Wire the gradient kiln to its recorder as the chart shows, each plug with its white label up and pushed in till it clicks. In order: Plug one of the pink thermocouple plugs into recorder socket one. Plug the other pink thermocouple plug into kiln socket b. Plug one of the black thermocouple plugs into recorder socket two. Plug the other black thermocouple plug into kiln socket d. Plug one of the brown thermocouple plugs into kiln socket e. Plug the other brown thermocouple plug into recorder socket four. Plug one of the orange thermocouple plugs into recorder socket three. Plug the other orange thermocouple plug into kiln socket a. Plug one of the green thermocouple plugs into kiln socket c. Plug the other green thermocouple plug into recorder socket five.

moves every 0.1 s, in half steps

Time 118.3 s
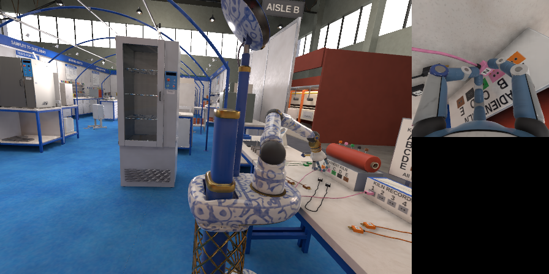C511 R702607552544589509585456529017t500490633i523510646m487503644e601523528

R510498501
R512498501
R512496501500500502500
R510496501
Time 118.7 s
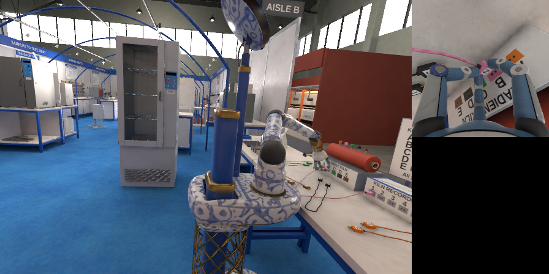C511 R705607553543590509585456528017t500490633i523510646m487503644e603524528

R510498501
R508500499
R510500499500502500500
R510498501
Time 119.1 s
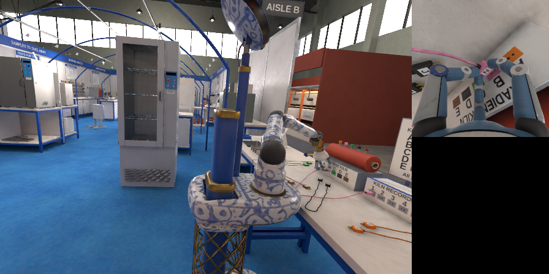C511 R707607553543590508586456528017t500489633i523510646m487503644e605525528

R512498501500504502500
R512498501500506502500
R514500501500506502500
R516500501500506500500
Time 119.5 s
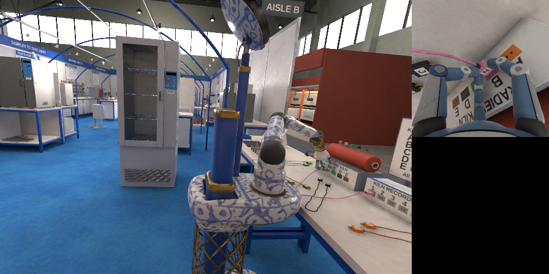C511 R708607553542591507587458525017t500489633i523509645m487503644e607527528

R516500499500506502500
R518498501i481498493
R520500502500504500500t500503499
R520500500t500504498m518500491
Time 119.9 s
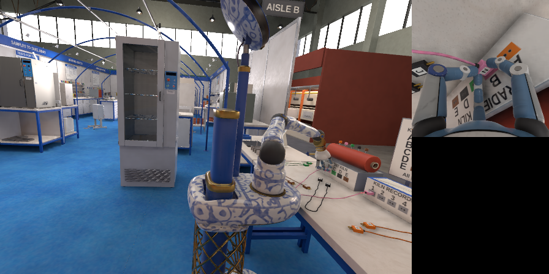C511 R710607554541591505589459522017t500487634i523507645m487501643e609529528

hold
R506500498e498506504
R500500498500498498500
R496500498500494496500
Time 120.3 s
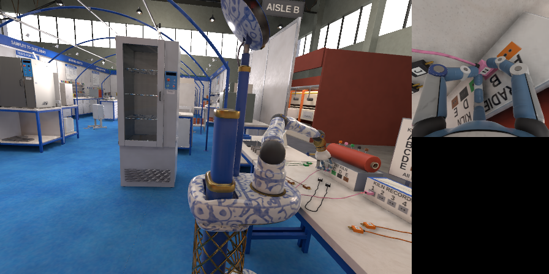C511 R710607553541591506588459523017t500488633i523508645m487502643e609529528

R494500498
R494500498500498498500
Ri481496492
Rm518497490
Rt500500501
Rt500499500i494500498m505500497
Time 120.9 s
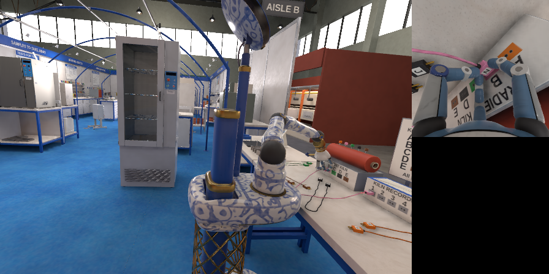C511 R709607553543590507587457525016t500490633i523510646m487504644e607528528

Rt500500499i510506500m492504499
Ri509505499m492505499
Ri509505498m492504498
Rt500500501i503502500m494505501
